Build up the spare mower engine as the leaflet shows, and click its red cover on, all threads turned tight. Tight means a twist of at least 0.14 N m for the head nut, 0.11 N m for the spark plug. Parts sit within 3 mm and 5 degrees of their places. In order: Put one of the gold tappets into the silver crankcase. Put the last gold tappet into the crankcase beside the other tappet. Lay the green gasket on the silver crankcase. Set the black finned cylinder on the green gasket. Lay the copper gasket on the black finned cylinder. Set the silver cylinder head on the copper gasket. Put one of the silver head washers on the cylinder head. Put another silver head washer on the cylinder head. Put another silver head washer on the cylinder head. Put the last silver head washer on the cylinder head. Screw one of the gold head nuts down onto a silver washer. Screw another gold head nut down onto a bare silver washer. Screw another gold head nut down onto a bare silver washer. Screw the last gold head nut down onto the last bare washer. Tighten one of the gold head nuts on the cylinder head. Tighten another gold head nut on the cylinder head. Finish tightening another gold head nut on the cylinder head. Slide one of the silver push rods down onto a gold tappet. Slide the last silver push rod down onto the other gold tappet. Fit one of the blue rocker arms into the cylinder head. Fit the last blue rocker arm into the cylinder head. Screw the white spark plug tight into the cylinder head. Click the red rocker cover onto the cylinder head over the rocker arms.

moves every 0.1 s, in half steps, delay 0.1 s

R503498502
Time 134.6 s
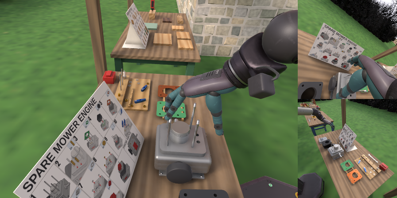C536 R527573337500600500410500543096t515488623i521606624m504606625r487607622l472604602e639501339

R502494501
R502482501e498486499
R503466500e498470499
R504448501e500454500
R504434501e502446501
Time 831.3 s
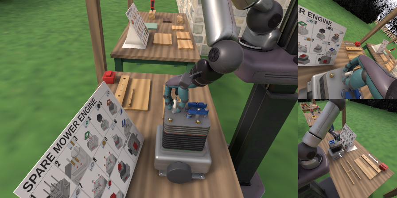C536 R523596380499600500441500581015t513531624i524561626m506562625r490543556l478542551e537489428

R503498502501642498500
R503498502501642498500
R503498502500642500500
R503498502500634500500
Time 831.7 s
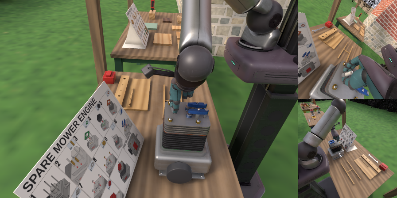C536 R523596380500600500516500599015t515531624i524561626m506561625r490543556l478542551e533496425

R502498501500598500500
hold
hold
R503498502500506500500
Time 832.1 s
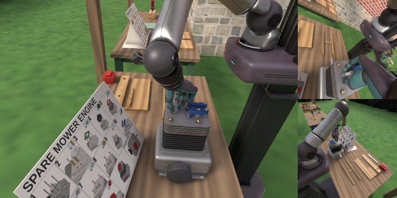C536 R523596380500600500567500574015t515531624i524561626m506561625r490543556l478542551e531499429

hold
hold
hold
hold
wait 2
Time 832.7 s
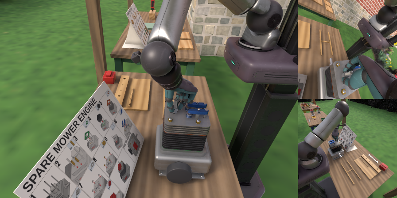C536 R523596380500600501571500570015t515531624i524561626m506561625r490543556l478542551e531499429

hold
Rt501508498i499496499m500497499
Rt499500500i500499500m500499500
R503498502t500498500i500502500m500502500
Rt500496500i500504500m500504500
Rt500495500i500508500m500507500r500499502l500499501
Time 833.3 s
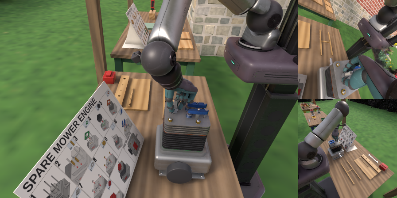C536 R524596380500600501571500571017t515530625i524562626m506562626r490543556l478542551e531499429

Ri500506500m500505500r500497503l500500503
Rt500498500i500503500r500498506l500499503
Rr500499504l501498506
R503498502500478500500t500501500
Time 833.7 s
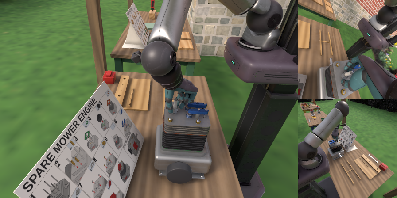C536 R524596380500600501571500571028t515525625i524569626m506568625r490541558l478541553e531499429

R503498502500436500500r500500502l500500503
R504498501500398500500r500500502l500500502
R503496500500374500500r500500502
R502496501500364500500r500500502
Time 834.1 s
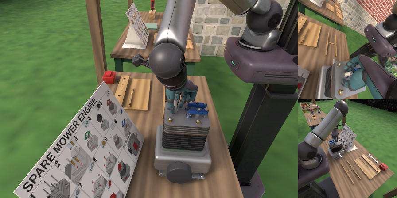C536 R524596380500600500550500586027t515526625i524569626m506568625r490540563l478540558e532498427

R502496501500362500500r500500502
R502498501500362500500r500500502l501500501
R503498500502362501500
R502498501502362501500r500500501
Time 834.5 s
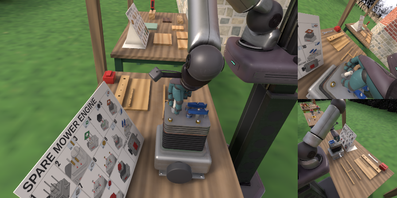C536 R524596380500600500477500597027t515526625i524569626m506568625r490540565l478539559e535493425

R503498502499362502500
R503498502500362500500
R503498502500362500500e522456584
R503498502500362500500
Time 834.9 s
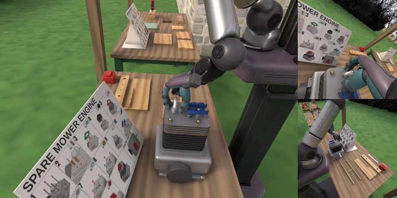C536 R523596380500600500416500554027t515526625i524569626m506568625r490540566l479539560e540485432

R504498501499362502500
R506496502499362502500e528472610
R505498503499362502500
R505498503500362500500
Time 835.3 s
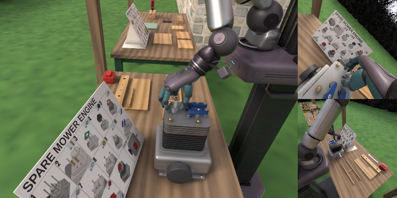C536 R523596380500600500402500481027t515526625i524569626m506568625r490540566l479539560e543479447

R502498504498360499500
R502498504497360500500
R498496503497362500500
R498496503497362500500
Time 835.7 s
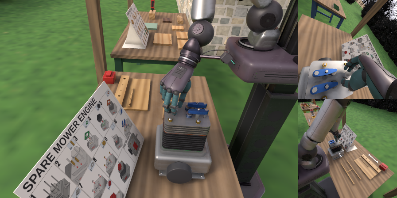C536 R524596380500600501443501418027t515526625i524569626m506568625r490540566l479539560e549475458

R497496505498362499500
R499498509500386497500
R499498509501426498500
R500498507
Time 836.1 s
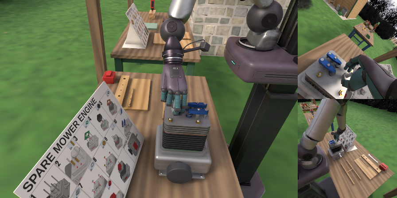C536 R524596379500600499515500401028t515525625i524569626m506568625r490540566l479539560e548475452

hold
hold
hold
Rt500506500i500493500m500495500
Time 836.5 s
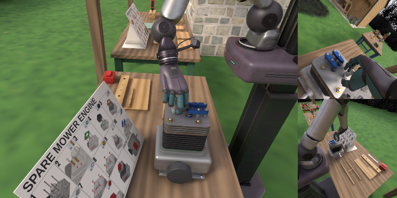C536 R524596380500600500530500404028t515525625i524569626m506568625r490540566l479539560e547476451

hold
Rt500506500i500493500m500495500
Rt500506500i500493500m500495500
Rt500501499i500493499m500499499
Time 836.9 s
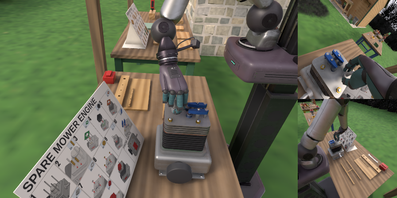C536 R524596380500600500529500404017t515530625i524562626m506564626r490540566l479539560e546476451

Rt500503499i499497499m500498499
Rt501511497i499496498m500495498r500500499l500500499
Rt502518494i498494497m500492497r500500497l500500497
R502498501500508500500t502517495
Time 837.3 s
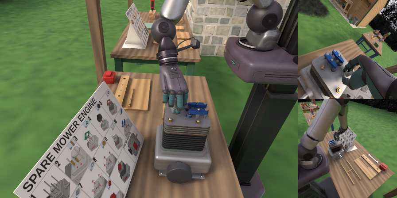C536 R524596380500600500529500404014t515531625i524559626m506563625r490540565l479539559e546476451

R501498498500542500500i499493498r500500497
R501496498499584502500r500500497l501500498
R501498498499616502500t500516495m499492497l501501498
R502498501500632500500t500519493i498493497r500500497l501501498
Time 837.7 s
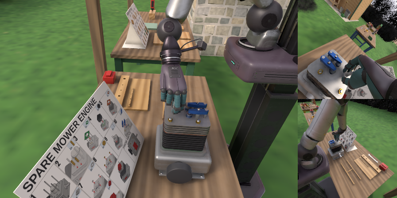C536 R524596380500600500504500400013t516531625i524558625m506562625r490540562l479540556e548475452

R502498504500638500500t500522492i498492497m500492497r500500497l500500498e483524559
R501498506500640500500t500523492l500500498
R501498506500640500500r500501497l500500498
R501498506500640500500m499491496l500501498e458532448
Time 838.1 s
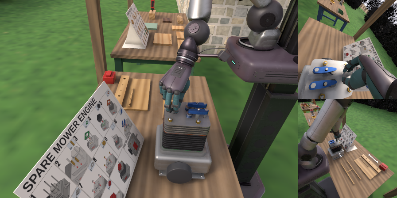C536 R524596380500600500435500424012t515532624i524557625m507562625r490540559l479540553e548476460

R502498504502640501500
R502498504502640501500
R504498505502640501500r499501499l500501499e472532387
R504498505502640501500
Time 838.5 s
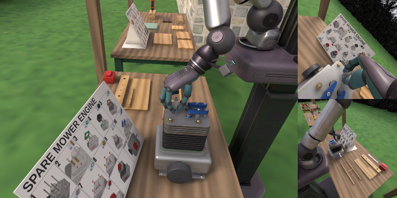C536 R523596379501600499402500482012t515532624i524557625m506562625r490541557l479541552e542481449

R505498506502640501500
R505498506503638500500
R505498506503638500500
R507498505503638500500
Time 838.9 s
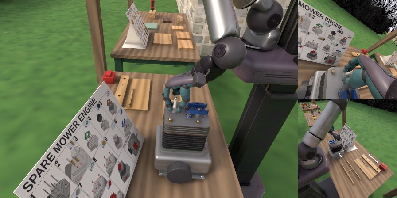C536 R523596380500600499423500563012t516532624i524558625m506562625r490542556l478542551e538487434

R507498505501638498500e473554462
R507498505501638498500
R507498505501638498500
R508498503501638498500
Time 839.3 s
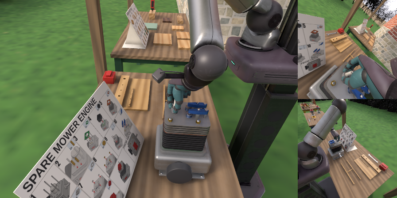C536 R523596380499600500488500599012t517533624i524558625m506562625r490542556l478542551e534495426

R508498503500638497500t498521493r500501500
R506498502498632499500
R506498502498596499500
hold
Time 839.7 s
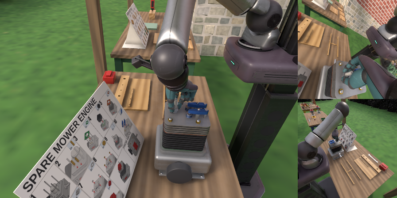C536 R523596380500600501552500585012t517532625i524558625m506561625r490542556l478542551e530500428

R507498500498522499500
hold
hold
hold
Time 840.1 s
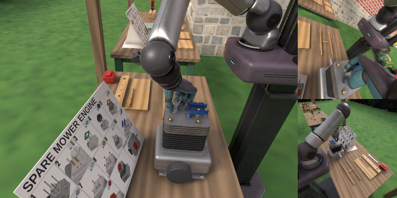C536 R523596380500600501571499570012t516532625i524558625m506561625r490543556l478542551e529501430

Rt498511497i499496499m500496498
Rt499500500i500499500m500499500
Rt500498500i500502500m500502500
Rt500496500i500504500m500504500
Rt499494499i500510499m500508499r500499502l500499501
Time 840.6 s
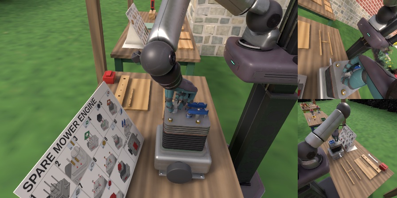C536 R524596380500600501571499570017t517529625i525559626m506562625r490543556l478542551e529501431

R502500501t498495499i500510499m500505500r500497503l500500503
Rt498498499i499508499r500498506l500499504
Ri499502501r500499504l501497504
R500500503500476500500t499501500i499499501r500500503l501498505
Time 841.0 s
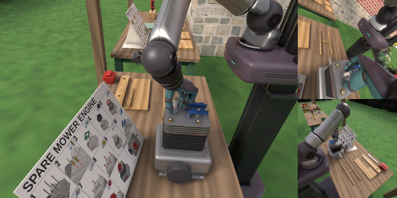C536 R524596380500600500571499570030t515524624i524570625m506568625r490540561l478541555e529501430

R502500501500432500500t500501500r500500502
R502498501500392500500r500500502
R502498501499366502500r500500502l500500502
R502496501499358502500r500500502
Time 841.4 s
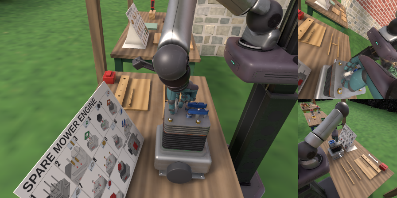C536 R524596380501600500541500591028t515525624i524568626m506568625r490540564l479539559e530501428

R502498501500354500500r500500502
R502496501502354501500
R503498502502354501500
R503498502500354503500
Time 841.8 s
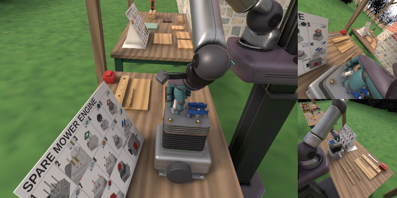C536 R523596380500600500462500593028t515525624i524568626m506568625r490540566l478539560e534494427

R503498502500354500500
R504498501500354500500e522454579
R504498501500354500500
R504498501499354502500
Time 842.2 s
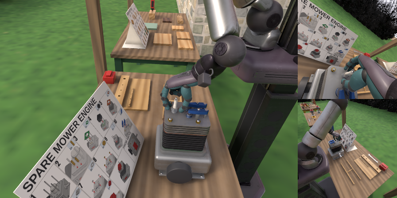C536 R523596380500600500407500537028t515525624i524568626m506568625r490540566l478539560e538486435

R505498503499354502500e528470617
R505498503499354502500
R504496505499354502500
R502498504499358502500
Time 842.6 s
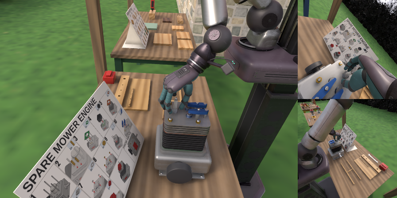C536 R524596380500600500409500458028t515525624i524568626m506568625r490540566l478539560e542481453

R502498504497362500500
R500498503497364500500
R499494502497362500500e523470433
R497494505498374499500
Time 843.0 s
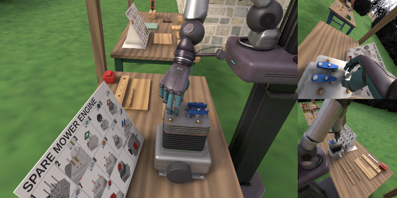C536 R524596380500600500456500410028t515525624i524568626m506568625r490540566l478539560e548476459

R495494507500414497500
R497496508501456498500
hold
R502498504500496500500
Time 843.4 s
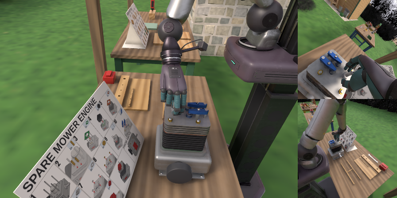C536 R524596380500600500511500401028t515525624i524568626m506568625r490540566l478539560e549474450

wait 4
R500498500
hold
hold
hold
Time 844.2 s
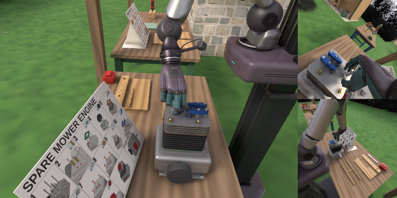C536 R524596380500600500512500401028t515525624i524568626m506568625r490540566l478539560e549474450

Rt500503500i500496500m500497500
Rt500504500i500494500m500495500
Rt500504500i500494500
Rt500504500i500494500m500495500
Rt500504500i500494500m500495500
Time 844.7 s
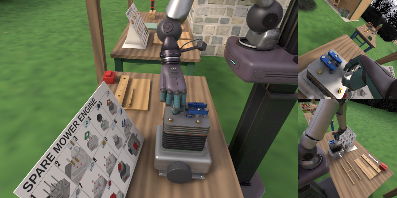C536 R524596380500600500512500401020t515529624i524563626m506564625r490540566l478539560e549474450

Rt500499500i500499499m500498500
Rt500506498i499496498m500498498l501500499
Rt501514496i499493497m500495497r500500497l501500497
R500498503500504500500t502520494i498490497m500491496
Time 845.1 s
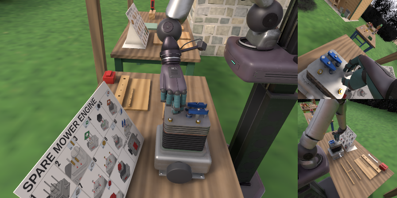C536 R524596380500600500512500401017t515529624i524561625m506562626r490540566l479539560e549474450

R500498500500536500500r500500497
R501498498499580502500i498490497m500490496r500500497l501500497
R503500500499614502500
R502500504500630500500m499493497r500500497e480532577
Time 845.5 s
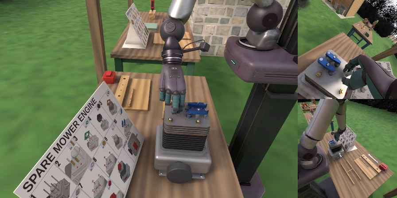C536 R523596380500600500496500400014t517531624i524559625m506560625r490540562l479539557e550473451

R504498505501636498500t500520493i499492497r500501497l500500498
R502498504500640500500e459540503
R502498504499644502500r500501498l500500498
R502498504500646503500e458532414
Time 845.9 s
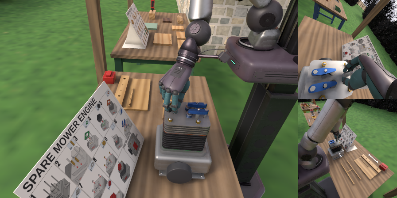C536 R523596380501600500431501428013t516531624i524558625m506561625r490540559l479539554e546478460

R503498502500648503500m500491497r500501498l500501499
R503498502502648501500
R503498502502648501500
R505498503503648500500i498493498r499501499l500501499
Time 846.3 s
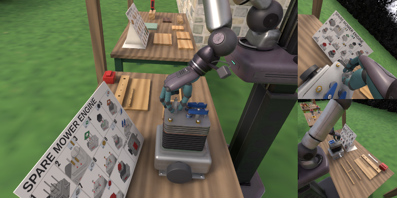C536 R523596380500600499400500500013t515531624i524558625m506561625r490541557l479540552e540483445

R505498503503648500500e473552410
R505498503503648500500
R506498502503646500500
R506498502503646500500
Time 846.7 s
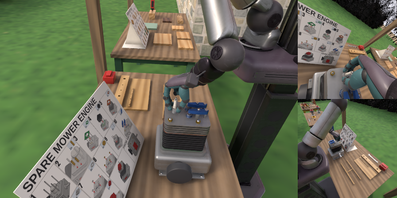C536 R523596380500600499432501573013t515532624i524558625m506561625r490542556l478541551e536490431

R506498502501646498500
R506500502500646500500
R506498502500644500500
R504498501500644500500e469544537
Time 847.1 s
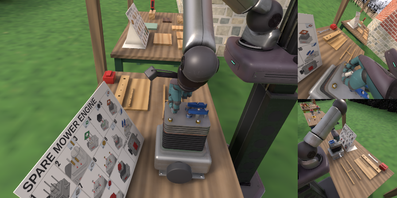C536 R523596380500600500506500600013t516532624i524559625m506561625r490542556l478541551e532497426

R504498501500616497500
R504498501500574497500
hold
hold
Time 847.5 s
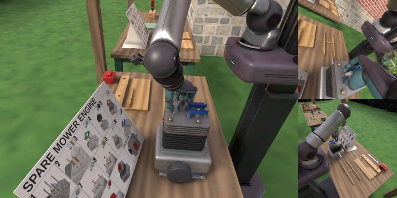C536 R523596380500600501567499574013t516532624i524559625m506561625r490542556l478541551e528503431

hold
R503498500499500502500
hold
hold
Rt499513496i499494498m500493497r500501500l500501500
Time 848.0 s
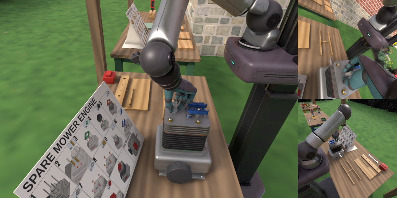C536 R523596380500600501572499570013t516532624i524559625m506561625r490542556l478541551e528503432

Rt500504499i500498499m500498499r500501500l500501500
Rt500499500i500501500m500501500r500499500l500499500
Rt500497500i500503500m500503500r500499500l500499500
Rt499495500i500506500m500505500
Rt499493500i500509500m500506500r500499502l500500503
Rt499497500i499509499m500504500r500499506l501499503
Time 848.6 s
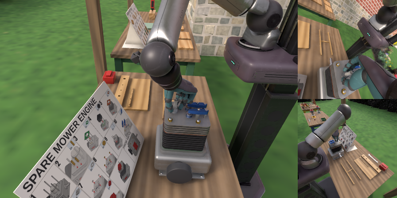C536 R523596380500600501571499570020t517529624i525562626m506564625r490542556l478541551e528503432

Rt499499500i499504500l501499506
R502500504500488500500i499500500
R503500502500450500500r500500502l501499504
R503500502500408500500m501500500r500500502
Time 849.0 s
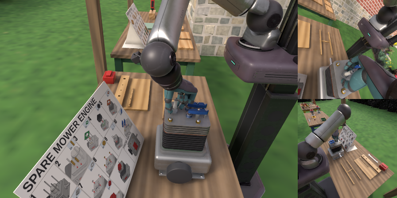C536 R523596380500600501570499571029t516525624i524570625m506568625r490541562l478540557e528503431

R504498501500374500500i500499500r500500502
R502496501500360500500r500500502l500500501
R502496501500356500500r500500502
R502496501500354500500
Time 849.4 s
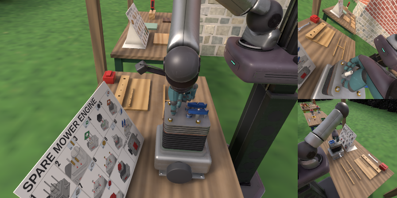C536 R524596380500600500520500598028t516525624i524568625m507568625r490540564l479539559e530500427

R502498501502354501500
R503498502500354503500
R503498502500354503500e520452558
R504498501500354500500
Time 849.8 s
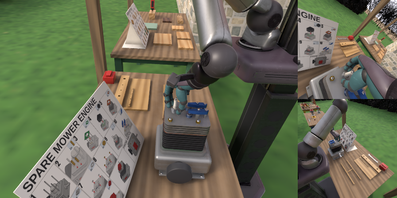C536 R523596380500600500451500587028t516525624i524568625m507568625r490540566l478539559e534493430

R503498502500354500500
R504498501500354500500
R506498502499354502500e526468619
R505498503499354502500
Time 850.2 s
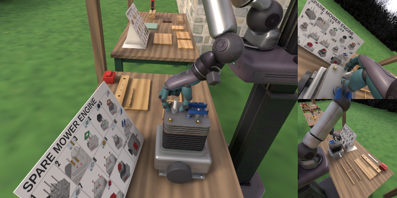C536 R523596380500600500401500515028t516525624i524568625m507568625r490540566l478539559e538486443

R505498503499354502500
R502498504500356500500e542474590
R502498504500360500500
R499496502497366500500
